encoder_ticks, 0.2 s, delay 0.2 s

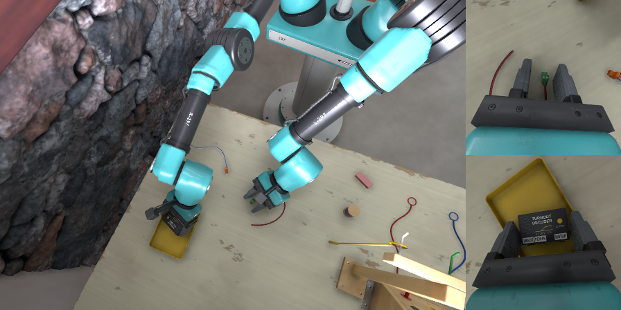R joints -4 82 20 139 -42 32, 965 -111 28, 65 -15 -75, -23 -97 0, 77. L joints -11 57 90 -7 -10 160, 802 64 29, 66 -39 -64, -51 -86 0, 36. Camera 899 122 772, -25 -24 -94, -51 86 -8
2001,2986,2272,3626,1566,2414,77,1925,2693,3077,1967,1937,3867,36

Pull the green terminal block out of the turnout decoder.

1994,2957,2296,3626,1557,2416,77,1917,2667,3080,1986,1960,3854,36
